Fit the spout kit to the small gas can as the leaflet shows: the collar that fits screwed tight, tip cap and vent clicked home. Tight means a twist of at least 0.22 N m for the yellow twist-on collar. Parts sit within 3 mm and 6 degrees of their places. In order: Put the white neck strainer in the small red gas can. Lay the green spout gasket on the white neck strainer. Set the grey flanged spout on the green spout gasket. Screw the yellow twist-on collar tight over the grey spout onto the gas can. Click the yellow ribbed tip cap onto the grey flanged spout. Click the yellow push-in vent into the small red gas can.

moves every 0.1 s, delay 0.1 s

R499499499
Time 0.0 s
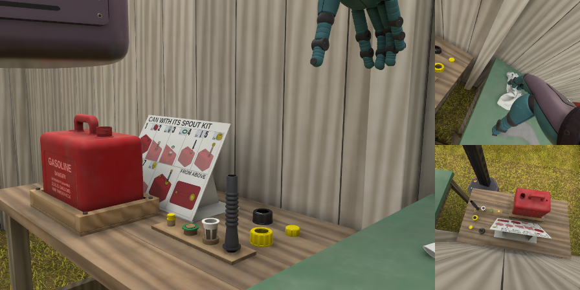C510 R551500392500600500582500558096t515488623i521606624m504606625r487607622l472604602e483375363

B500504504
B500515516
B499529531
B498543545
B497553556
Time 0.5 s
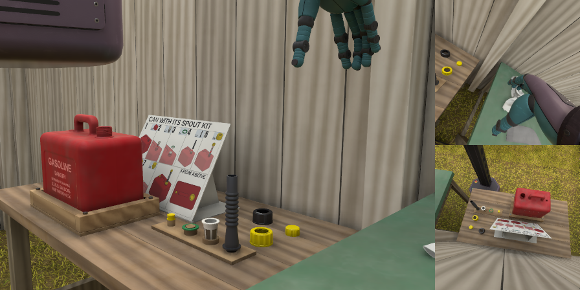C510 R540500408500600500577500564096t515488623i521606624m504606625r487607622l472604602e473375374

B497559562
R499500499 B496560564
B496557560
B497549553
B498538542
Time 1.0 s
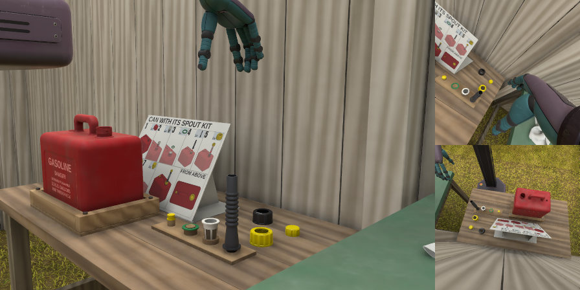C510 R500500450500600500561500579096t515488623i521606624m504606625r487607622l472604602e444375401

B499525528
hold
hold
hold
R499501499 B500501501
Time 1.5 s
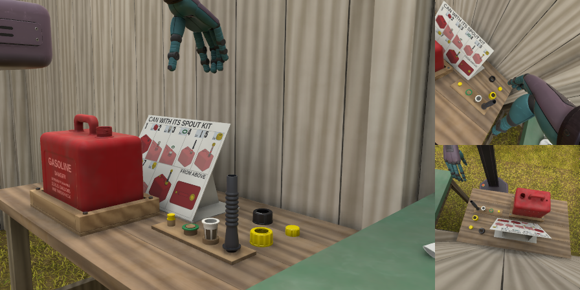C510 R492500456500600500557500582096t515488623i521606624m504606625r487607622l472604602e437375406

R497506501e499507500
R497514500e499515500
R500523499e500523501
R501530498e501528505
R500532498e502530506
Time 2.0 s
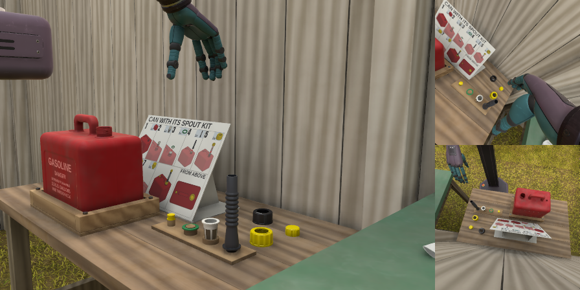C510 R491506457500600500557500582096t515488623i521606624m504606625r487607622l472604602e437381407

R500530499e501529503
R499528499e500528501
R500527499e500527500
R500527499e500527500
R500527499e500527500
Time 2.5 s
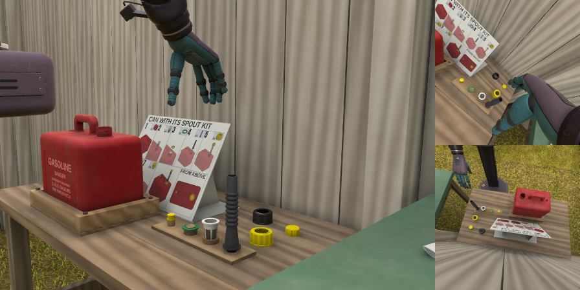C510 R491519457500600500557500582096t515488623i521606624m504606625r487607622l472604602e437393408

R500526499e499527499
R499526498e499527498
R499523498e498526494
R499516499e498520492
R500508499
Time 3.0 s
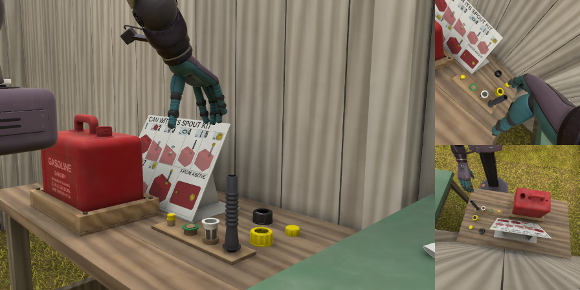C510 R491529457500600500557500582096t515488623i521606624m504606625r487607622l472604602e437404407

hold
hold
hold
hold
Ri501500500r500495501
Rm501500500r500472499l501485506
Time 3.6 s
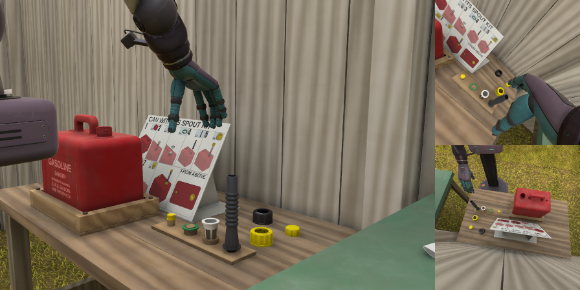C510 R491530457500600500557500582096t515488623i521606624m504606625r487606622l472604602e436405406

Ri502500500m502500500r501440477l505454502
Rr502441452l507437478
Rr504465447l506452454
Rr502492467l504480458
Rr500500488l501498479
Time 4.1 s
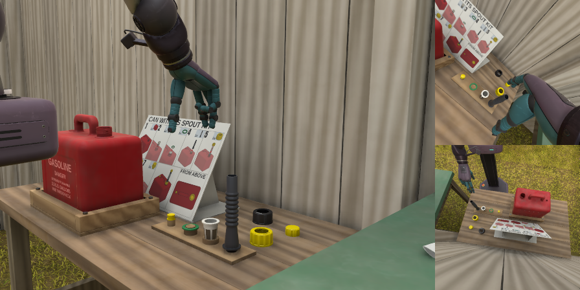C510 R491530457500600500557500582096t515488623i523606624m506606625r490540569l478538567e436405406

Rl500501493
R501500502t500509501i501488501m500491500r500500498l501501496
R504501510500501499500t500512501i501485501m500488500r500500499
R509505520t500513501i500487500m500488500
R513514532499502498500t500512500i500489500m500488500
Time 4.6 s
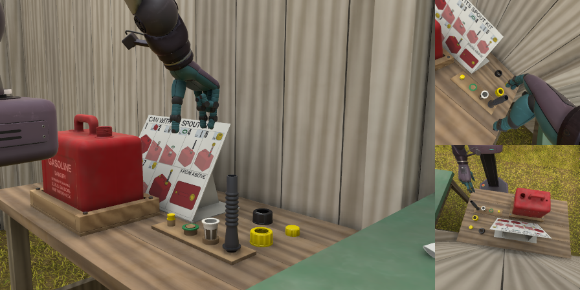C510 R492530460501600500557500582079t515499624i524591625m506595625r490540566l479539560e437406409

R516526538499503498500t500513500i500490500m500488500
R515540538499503498500t500511500i500494500m500489500
R513550533499503497500t500505500i500496500m500495500e495547576
R511557525500504497500e489557578
R508561519500504496500t500510499i500493500m500496499r500500498l500500499
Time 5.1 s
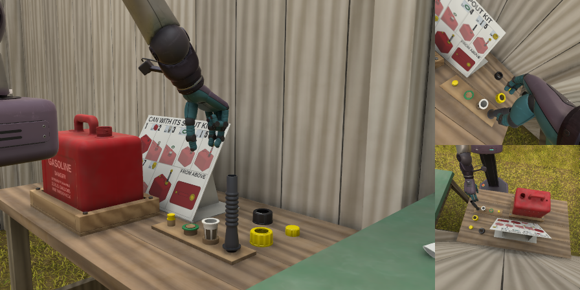C510 R497546475503600498561500580056t515512624i524582625m506583625r490540566l479539559e438420434

R506564513500504496500t500501500i500499500m500499500r500500499l500499500
R504565509t500510499i499495499m500494499r500500498l500500499
R503563505500502497500t500496500i500503500m501500500r500500501l500500501
R502556502500502498500e492562537
R501544500e493550526
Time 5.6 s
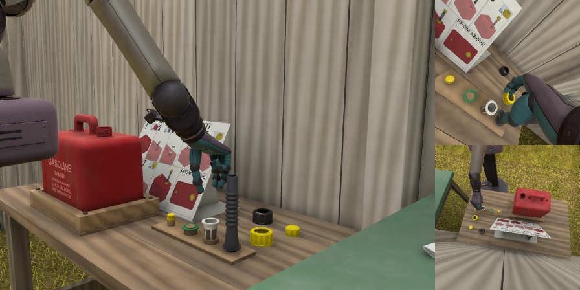C510 R499572479506600497564498577050t515515624i524580625m506579625r490540565l479539559e434447456

R501531500
R501517499
hold
hold
hold
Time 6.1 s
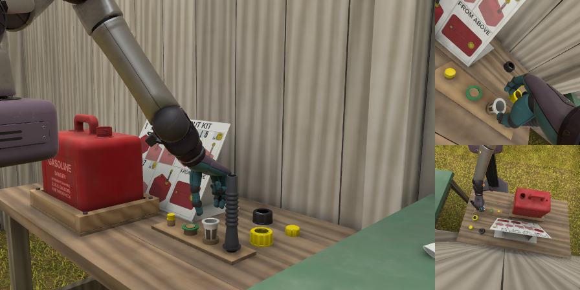C510 R499581479507600497564498577053t515513624i524581625m507580625r490540566l479539560e432456460

hold
hold
hold
R500499498
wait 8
R502507496
R504514495
R504520494
R503520497
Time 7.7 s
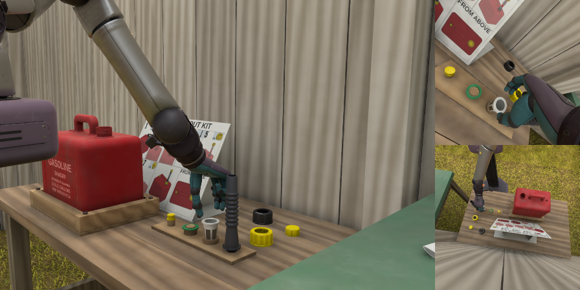C510 R500583478507600497564498577053t515513624i524581625m507580625r490540566l479539560e434459461

R501514498
hold
hold
R500500499t500505500i500495500m500496500
hold
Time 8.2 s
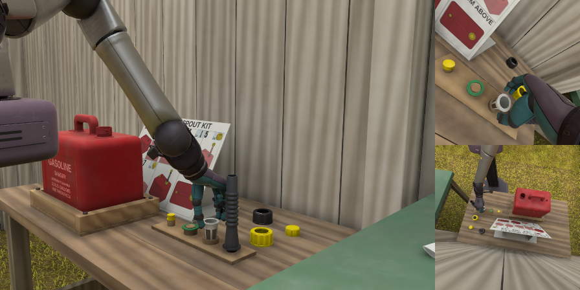C510 R500588478507600497564498577053t515513624i524581625m507580625r490540566l479539560e434463462

Rt500505500i500495500m500496500
Rt500504500i500495500m500496500
Rt500503500i500495500m500496500
Rt500503500i500495500m500496500
Rt500499500i500499500m500496500
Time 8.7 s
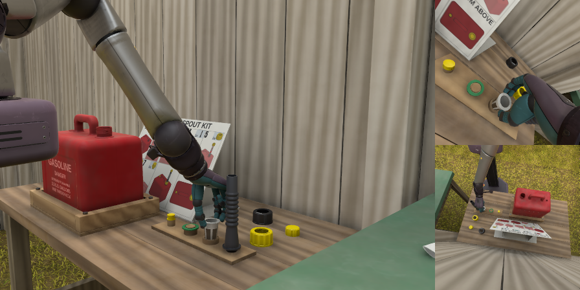C510 R500588478507600497564498577039t515519624i524573626m507573625r490540566l479539560e434463462

Rm500496501
Rt500499500i500501500m500496500
Rt500502500i500498500m500501500l500500499
Rr500500499
Rt500503500
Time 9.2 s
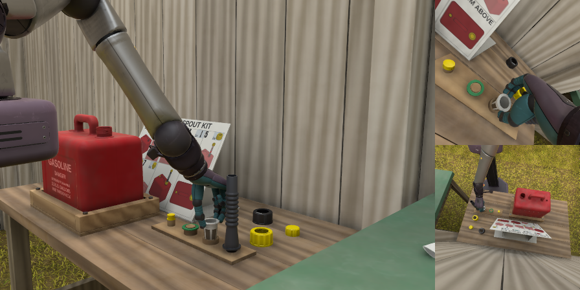C510 R500588478507600497564498577039t515518624i524572626m507571625r490540566l478539559e434463462

hold
Rm500499500r500500499l501500499
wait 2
R500490499
R499479500
R496464502
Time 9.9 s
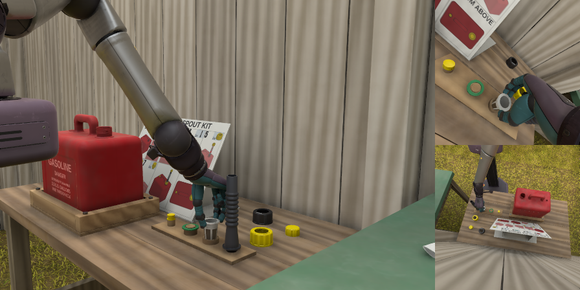C510 R500587478507600497564498577038t515518624i524572626m507571625r490540564l479539558e434461462

R492453504e490454484
R484444510e483445478
R477440515e478441472
R469440520e474441467
R464441524e472445463
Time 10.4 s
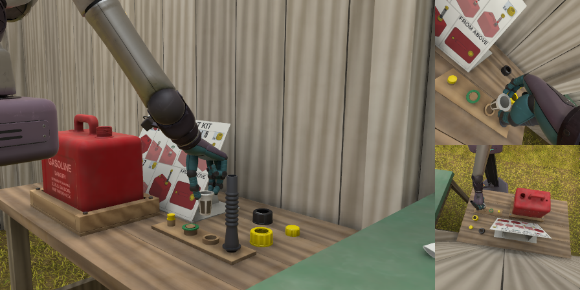C510 R495566482507600497564498577038t515518624i524572626m507571625r490540564l479539558e427439452

R459445527
R457448529
R454451530
R453453532
R450456533
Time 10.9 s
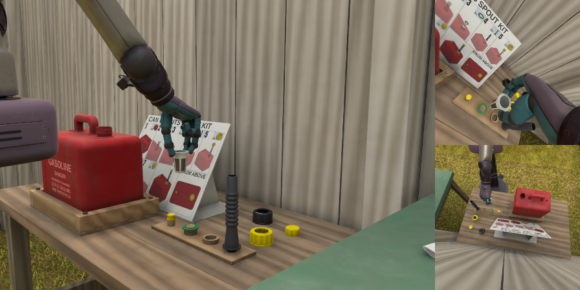C510 R477544493507600497564498576038t515518624i524572626m507571625r490540564l479539558e416422437

R449459534
R448462535
R447465536
R445468537
R444471538
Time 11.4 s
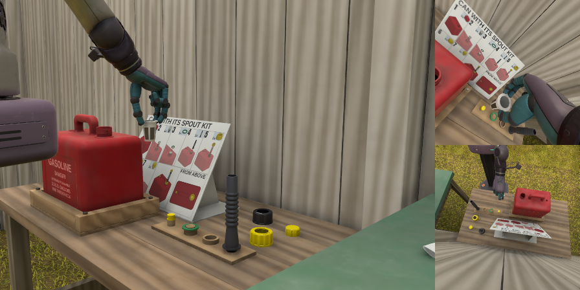C510 R456528507507600497564498576038t515518624i524572626m507571625r490540564l479539558e407416428

R444476537e484503500
R447481536
R456488529
R467493522
R480496512
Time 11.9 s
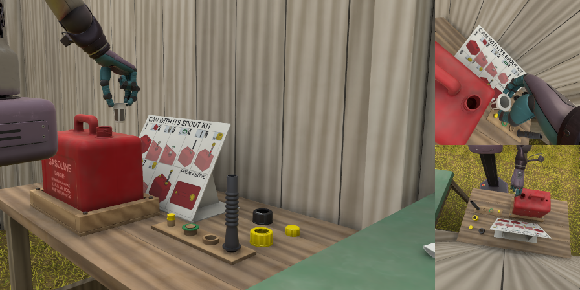C510 R434520522507600497564498576038t515518624i524572626m507571625r490540564l479539558e400418429

hold
hold
hold
R500499499
hold
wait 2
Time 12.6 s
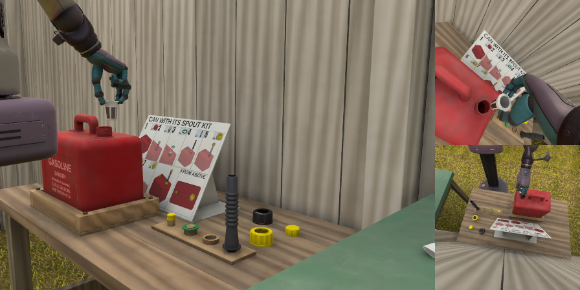C510 R430520524507600497564498577038t515518624i524572626m507571625r490540564l479539558e400419429

hold
R493502500501500500500
R486505501502500499500
R482509501
R484512500
R490516499
R496519499
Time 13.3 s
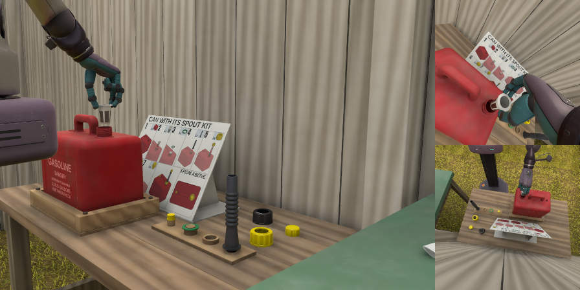C510 R424524525508600499564496577038t515518624i524572626m507571625r490540564l479539558e395422430

R499523499
R500526499
R500524499
R500520498
R500516498
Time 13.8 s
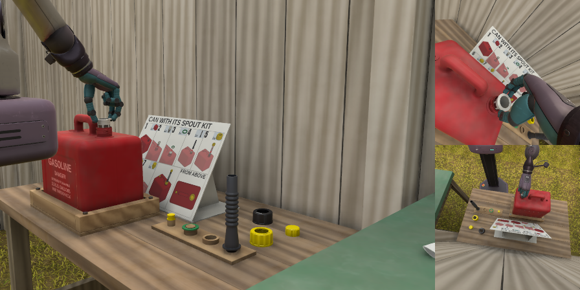C510 R424534525508600498564496577038t515518624i524572626m507571625r490540564l479539558e392427435

R500513498
hold
R500504499
Rt501502500
hold
